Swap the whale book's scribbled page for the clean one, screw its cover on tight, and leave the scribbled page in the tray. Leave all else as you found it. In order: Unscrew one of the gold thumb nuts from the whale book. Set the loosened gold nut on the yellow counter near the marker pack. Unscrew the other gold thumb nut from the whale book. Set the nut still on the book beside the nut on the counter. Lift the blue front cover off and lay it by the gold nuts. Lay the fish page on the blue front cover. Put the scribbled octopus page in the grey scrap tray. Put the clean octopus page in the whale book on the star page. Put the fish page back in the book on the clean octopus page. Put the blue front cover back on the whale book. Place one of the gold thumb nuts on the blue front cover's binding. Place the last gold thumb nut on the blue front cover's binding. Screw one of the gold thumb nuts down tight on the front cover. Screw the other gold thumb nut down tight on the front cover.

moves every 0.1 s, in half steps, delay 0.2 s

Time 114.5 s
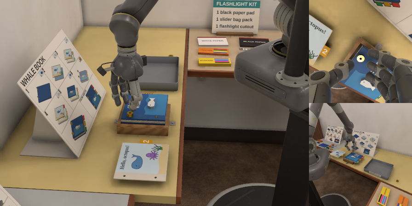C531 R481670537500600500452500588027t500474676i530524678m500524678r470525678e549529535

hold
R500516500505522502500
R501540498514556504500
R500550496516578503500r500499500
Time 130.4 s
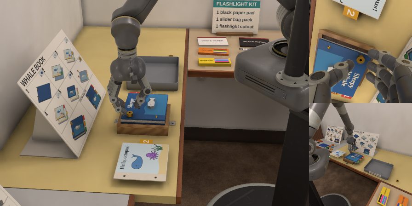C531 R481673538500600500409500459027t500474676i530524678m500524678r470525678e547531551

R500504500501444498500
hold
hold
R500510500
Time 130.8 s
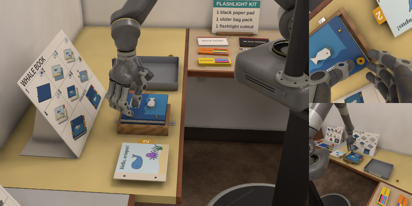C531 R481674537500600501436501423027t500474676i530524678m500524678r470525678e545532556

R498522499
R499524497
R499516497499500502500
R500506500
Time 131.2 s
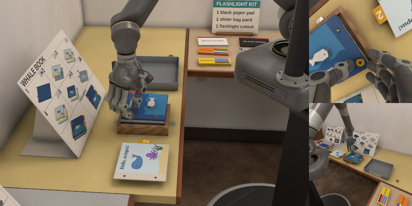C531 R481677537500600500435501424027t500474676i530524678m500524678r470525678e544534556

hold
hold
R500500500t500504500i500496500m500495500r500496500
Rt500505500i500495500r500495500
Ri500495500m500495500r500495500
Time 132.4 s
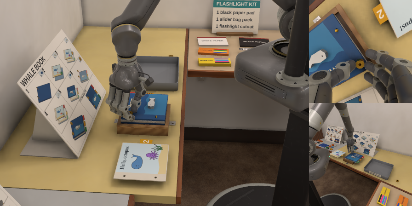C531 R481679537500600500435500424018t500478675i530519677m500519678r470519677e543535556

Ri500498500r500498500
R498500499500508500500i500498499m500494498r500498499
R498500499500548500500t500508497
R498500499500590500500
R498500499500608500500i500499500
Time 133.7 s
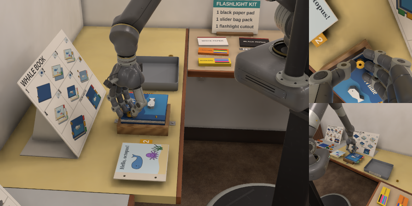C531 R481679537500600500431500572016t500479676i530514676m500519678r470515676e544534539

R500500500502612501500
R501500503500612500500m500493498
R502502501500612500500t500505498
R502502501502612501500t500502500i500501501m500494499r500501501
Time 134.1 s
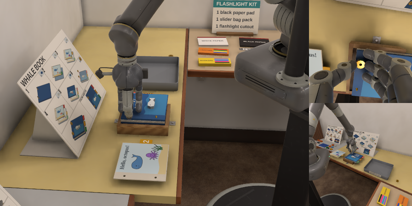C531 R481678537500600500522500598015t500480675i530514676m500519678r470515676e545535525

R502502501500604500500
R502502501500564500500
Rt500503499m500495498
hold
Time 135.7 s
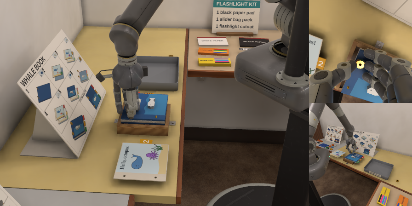C531 R481678538500600500462500593016t500479676i530515677m500519678r470516677e544534533

R500502500500384500500
R498502499500386500500
R498502499500388500500
R498502499500386500500
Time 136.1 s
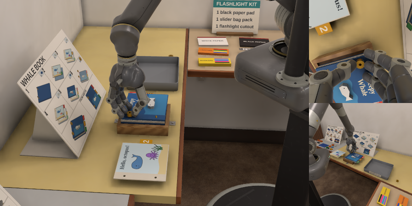C531 R481678537500600500405500530016t500479676i530515677m500518678r470516677e544533543

R500502500500386500500
R498502499500386500500
R498502499500386500500
R500502500500386500500
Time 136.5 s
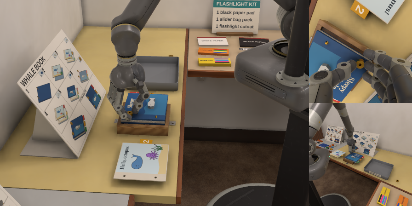C531 R481678537500600500415500447016t500479676i530515677m500518678r470516677e543534552

R500502500500386500500
R500502500500394500500
R500502500498434499500
hold
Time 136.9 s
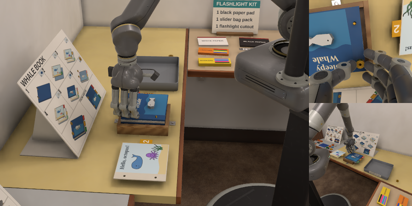C531 R481678537500600500496500400016t500479676i530515677m500518678r470516677e543537563

R498502499500496500500
hold
R500502500500492500500
R500502500500466500500
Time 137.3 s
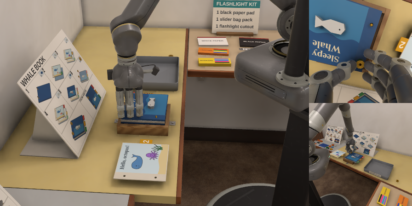C531 R481678537500600500514500401016t500479676i530515677m500518678r470516677e543537564

R500502500500442500500
R500502500499456502500
hold
R499502497500496500500
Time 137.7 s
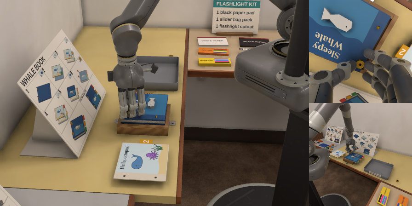C531 R481678537500600500540500409016t500479676i530515677m500518678r470516677e543538567

R498502499
hold
R500500500500500500500
hold
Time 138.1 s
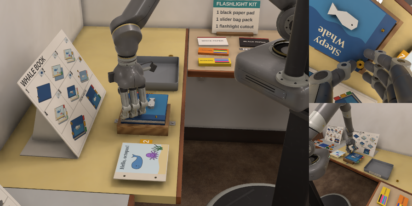C531 R481678537500600500543500410016t500479676i530515677m500518678r470516677e542538567

hold
hold
R500500500500500500500
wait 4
Rt500502500m500497499
Rt500499500m500501500
Rt500498500i500502500m500502500r500502500
Rt500497500i500504500m500503500r500504500
Rt500496500i500505500m500504500r500505500
Rt500496500i500504500r500504500
Rt500498500i500505500r500504500
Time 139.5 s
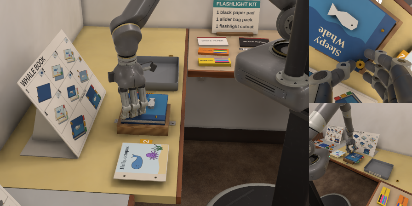C531 R481678537500600500543500410019t500478676i530517677m500520678r470518677e543538567

Rt500499500
R500498500500526500500m500501500r500502501
R498494499499568502500i500502501
R496494498499592502500r500501501
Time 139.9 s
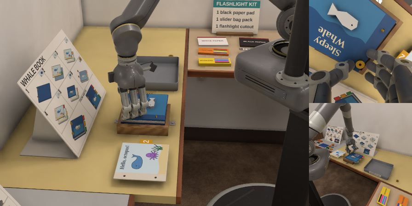C531 R481678537500600500543500410026t500474676i530522677m500523678r470522677e542538567

R500498500500598500500
R500500500500598500500
R500500500500598500500
R502500501497600501500
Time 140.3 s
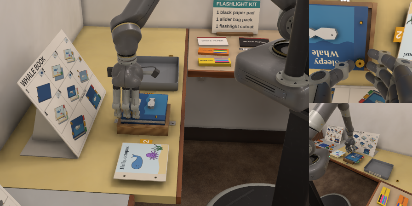C531 R481678537500600500481500402026t500474676i530524678m500524678r470524678e543536561

R501500503496600505500
R501500503495598507500
R504500500497598507500
R504502500499598508500
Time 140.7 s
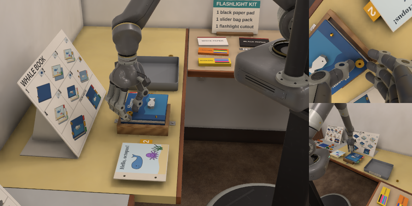C531 R480678537498600499418498443026t500474676i530524678m500524678r470524678e544533555

R503502499500598509500
R501502498501598507500
R502502496503600508500
R502502496506600507500
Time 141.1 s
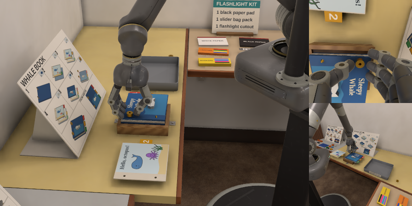C531 R481678537491600502404491525026t500474676i530524678m500524678r470524678e547531540

R502502496507598505500
R499504497505572504500t500499500
R499508497504530502500t500501500i500498500m500499500r500498500
R500506500t500505500i500494500m500494500r500494500
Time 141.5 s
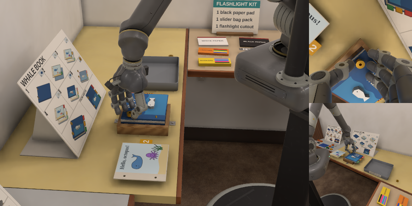C531 R481679537492599512447485583026t500474676i530524678m500524678r470524678e548533524

hold
Rt500505500i500494500m500494500r500495500
Rt500501499i500499499m500499499r500499499
Rt500503498i500499499m500497498r500498499
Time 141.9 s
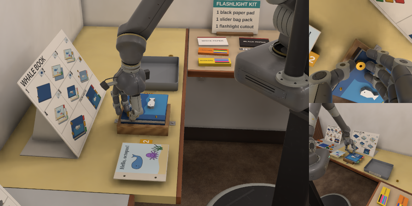C531 R481680537493599514453484587020t500477676i530520678m500521679r470520679e547534523

Rt500506498i500498499m500495498r500497499
Rt500507497i500497499r500497499
Rt500507498m500494498r500497499
R502500501500490500500i500498499m500493498
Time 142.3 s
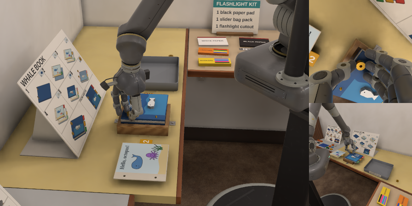C531 R481680537493599514452484586018t500479675i530518678m500521678r470517678e547534523

R502500501500476500500
R501500503500476500500i500499500m500492498
Rr500499500
R500500500
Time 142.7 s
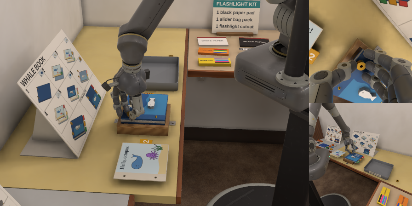C531 R481680537491599513445484582017t500481675i530515677m500521678r470514677e547533524

hold
hold
R500498500t500505499
R502494501
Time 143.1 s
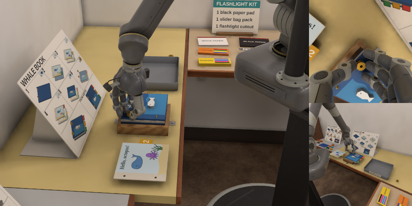C531 R481680537491599513441484579017t500480675i530515677m500521679r470514677e547533525

R502486501t500506498i500499500
R500478500t500507498m500492498r500499500
R500470500
R500462500
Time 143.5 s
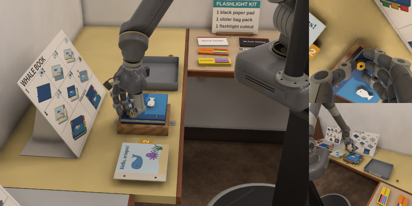C531 R481678537491599513441484579017t500480675i530514677m500521679r470513677e548532526

R500468500i500499500m500490497
hold
R500498500t500505498m500492497
Rt500504498
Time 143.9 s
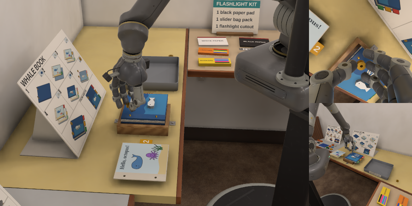C531 R481671537491599513441484579017t500481675i530513677m500521679r470513677e553528527

Rt500503499i500501500m500493498r500501500
R505498528498498499500
R507500573498494499500t500504499m500492498
R512500602496494498500t500505498
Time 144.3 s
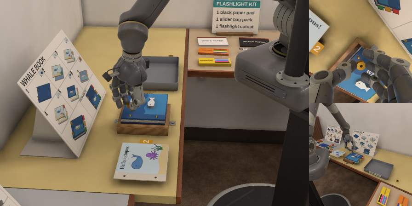C531 R481671537491599513440484579017t500480675i530513677m500521679r470513677e553528527

R512498606496494498500
R513498604497494497500r500499500
R514498602497492497500
R512498606499492497500
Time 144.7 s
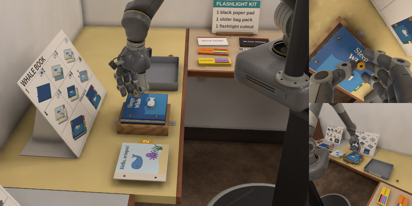C531 R483671559492599510437487576017t500480675i530514677m500521679r470513677e552526539

R513498604499494497500
R511500603498494499500
R511500603498494499500
R513498604497494497500
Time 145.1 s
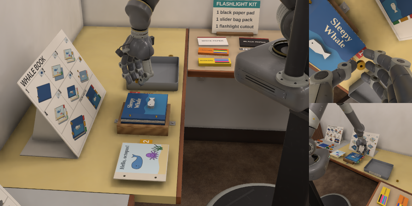C531 R486671582493599508432489573017t500480675i530514677m500521679r470513677e552527553

R513498604497492497500
R511500603498492499500
R513500604498494499500
R513498604499494497500
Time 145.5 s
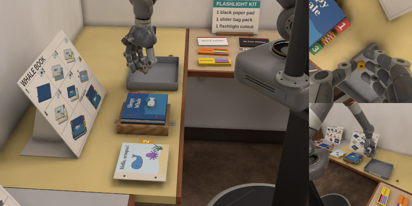C531 R489670609495600505427492568017t500480675i530514677m500521679r470513677e552530572

R511498603499494497500
R511498603499494497500
R513500604498492499500
R513500604498492499500
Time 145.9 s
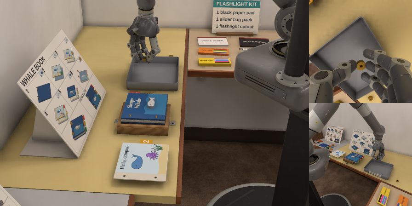C531 R492670632497600504424495565017t500480675i530514677m500521679r470513677e553536585

R511498603499494497500
R512498602499494497500
R511500603499494497500
R514508602498494499500
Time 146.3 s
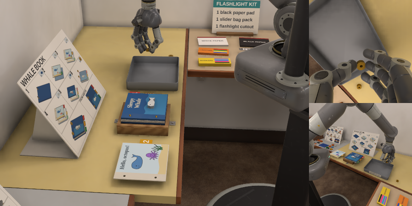C531 R494670655498600502420498560017t500480675i530514677m500521679r470513677e554544598

R511522599498494499500
R509542583500494500500
R506564560
R504570541
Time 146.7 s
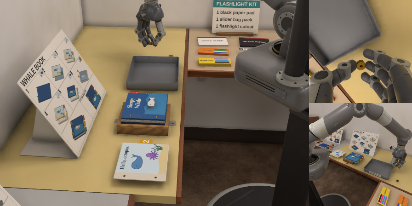C531 R496673675500600500418500557017t500480675i530514677m500521679r470513677e554555608

R503564528t500504499m500491497
R502552521
R501540513
R499526508500500500500t500502499m500496499
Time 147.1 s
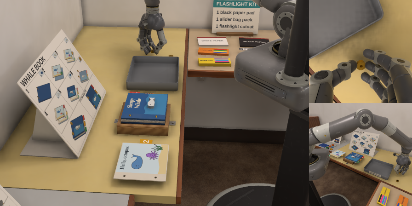C531 R498689684500600500417500556017t500480676i530514677m500520679r470513677e552573617

Rt500501500m500501500
Rt500499499i500502500m500502500r500502500
Rt500498499i500504500m500504500r500504500
Rt500496499i500505500m500505500r500505500
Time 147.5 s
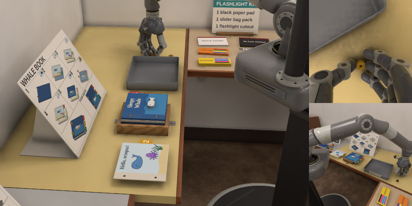C531 R497692685500600500417500556019t500479676i530514677m500521679r470513677e552576618

Rt500493500i500508501m500507500r500510501
Ri500508501m500507500r500509501
Rt500496501r500507501
Ri500504501r500504501
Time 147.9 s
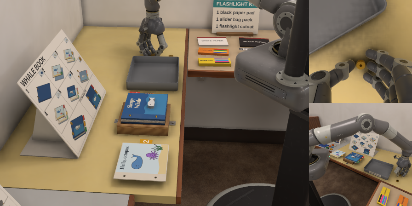C531 R497693685500600500417500556028t500474675i530520677m500526678r470520677e552576618

hold
Rm500499500
Rm500497500r500501500
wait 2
R500466500
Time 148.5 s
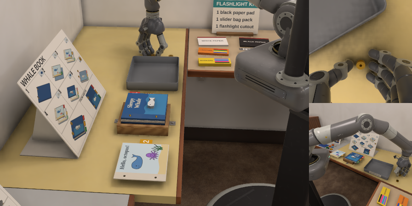C531 R497692685500600500417500556032t500472676i530525678m500527678r470526678e552576618

R500432500
R500418500
R503428499
R502458501
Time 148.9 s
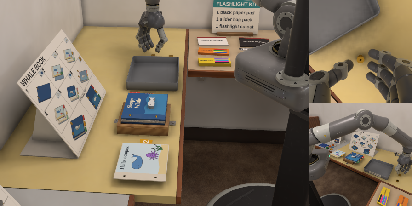C531 R497680685499600500417499556031t500472676i530525678m500526678r470526678e554568616

R500486500
hold
hold
Rt500499500i500501500r500501500
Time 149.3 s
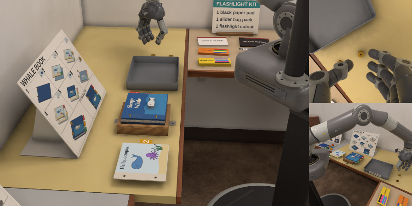C531 R498675685500600500417500556031t500472676i530525678m500526678r470526678e554565615

Rt500486503i500515503m500514503r500514503
Rt500455503i500538504m500538504r500538504
Rt500432494i500566494m500565494r500565494
Rt500430483i500568485m500567485r500568485
Rt500446477m500547484
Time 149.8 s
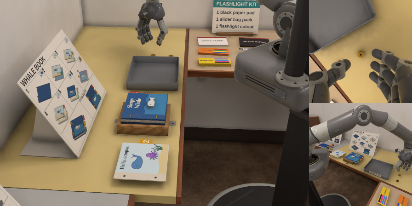C531 R498675685500600500417500556059t500458679i530540682m500541682r470540682e554566615

Rt500467481i500531485m500531485r500531485
Ri500518489m500518489r500518489
Rt500492494
Rt500496496
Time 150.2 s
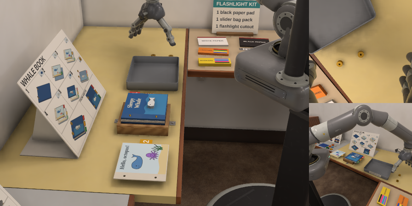C531 R498675685500600500417500556152t500389662i530608667m500608667r470608667e554566615

Rt500503503i500499500m500498501r500499500
R498498464500496500500t500511510i500489507m500489508r500489507
R496498415500490500500i500487509m500487509r500487509
R494494386502488501500t500513510i500488508r500488508
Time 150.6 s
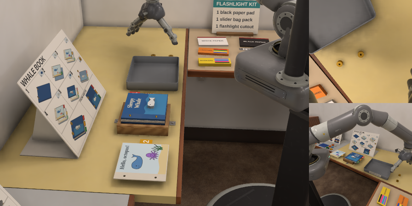C531 R498675685500600500417500556152t500382657i530618660m500617661r470618660e554566615

R497496378500488500500t500514510i500490507m500490507r500489508e495426437
R498498381500486500500t500514509i500486509m500486509r500486509e494438438
R496498380501486498500t500513507i500487508m500486508r500487508e499446443
R495498378499488497500t500508504i500494504m500492504r500493504e500452445
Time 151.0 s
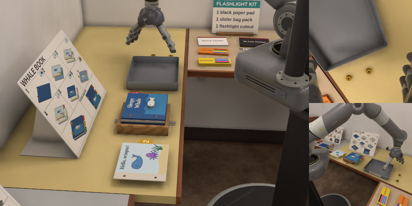C531 R497675659499600500412499548152t500397670i530603671m500602671r470602671e554546600

R495498378498488499500i500494502m500495502r500494502e500458445
R496498380498486499500t500500501i500496501
R496498380498486499500t500501501m500498501
R494498379498488499500t500500499i500498501m500498501r500499501
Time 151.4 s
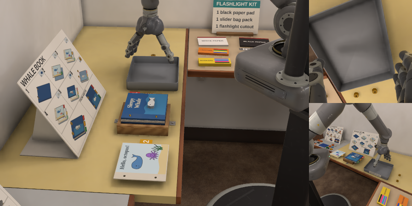C531 R496674635499600501408499540152t500407675i530593677m500591677r470592677e554538590

R494498379498488499500t500502500i500500501m500499500
R496498380500486500500t500501500
R496498380500486500500
R496498380498488499500
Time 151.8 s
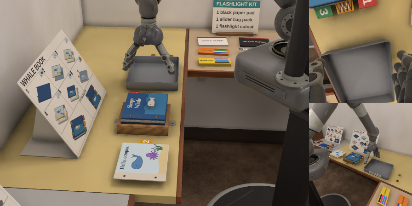C531 R495674605499600501404499529152t500408676i530590678m500589678r470589678e555530575

R496498380498488499500
R496496380500486500500
R496498380500486500500
R494498379498486499500
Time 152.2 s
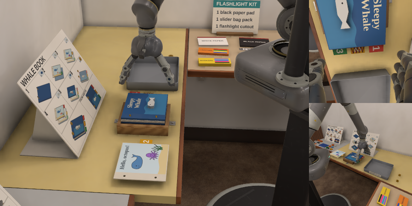C531 R494674578499600501402499519152t500408676i530590678m500589678r470589679e555526562

R494498379498486499500
R498498411
R501500463500496500500
hold
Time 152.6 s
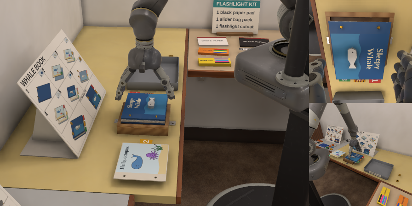C531 R493673551499600500400499509152t500408676i530590678m500589678r470589679e554525551

hold
R499502502
R499510508
R500522515
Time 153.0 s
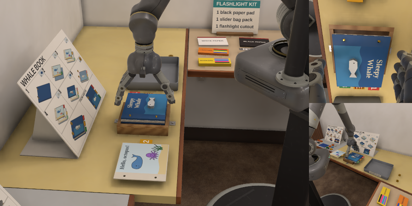C531 R493673549499600501400499508152t500408676i530590678m500589678r470589679e554525551

R500532511
R498536504
R500532500
R502524501
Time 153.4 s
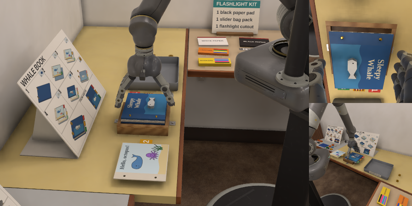C531 R493678551499600500400499508152t500408676i530590678m500589678r470589679e551528552

R502512501
hold
hold
Rt500505500i500496499m500495500r500496499
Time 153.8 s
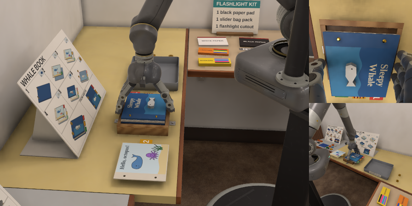C531 R493683551499600500400499508152t500408676i530590678m500589678r470589679e547531553

hold
Rt500505500i500496500m500495500r500496500
Rt500504500i500496500m500497500r500497500
Rt500502501i500499501m500499501r500499501
Rt500505502i500498501m500497501r500497501
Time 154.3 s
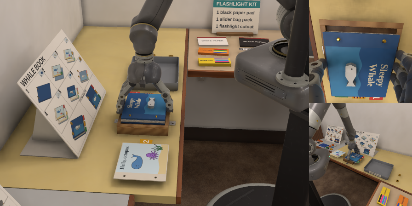C531 R493683551499600500400499508147t500413676i530584678m500584678r470584678e547531553

Rt500508504i500497502m500495502r500496502
Rt500508503i500496501
Rt500508502i500495501m500494501r500495501
Ri500496501
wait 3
R502500505
R501498512
